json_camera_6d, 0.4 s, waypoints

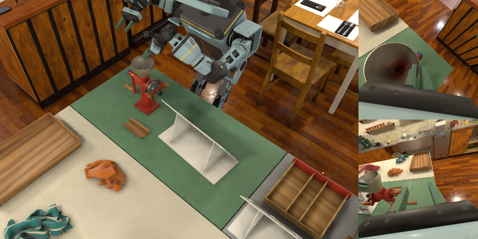R -323 -516 1926, -50 84 -19, -84 -42 36, 51. L -183 -343 1814, -63 42 66, 14 -77 62, 12. Base. Camera 1501, 0 -65 -76
{"right": {"position": [-0.323, -0.516, 1.926], "rotation": [-0.220, -0.342, -0.914, -0.836, -0.416, 0.357], "gripper": 0.051}, "left": {"position": [-0.183, -0.343, 1.814], "rotation": [-0.763, -0.485, -0.427, 0.140, -0.770, 0.623], "gripper": 0.012}, "base": [0.000, 0.000, 0.000]}

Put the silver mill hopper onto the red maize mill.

{"right": {"position": [-0.323, -0.516, 1.927], "rotation": [-0.223, -0.343, -0.912, -0.837, -0.412, 0.359], "gripper": 0.051}, "left": {"position": [-0.181, -0.346, 1.811], "rotation": [-0.761, -0.489, -0.426, 0.140, -0.765, 0.628], "gripper": 0.025}, "base": [0.000, -0.001, 0.000]}
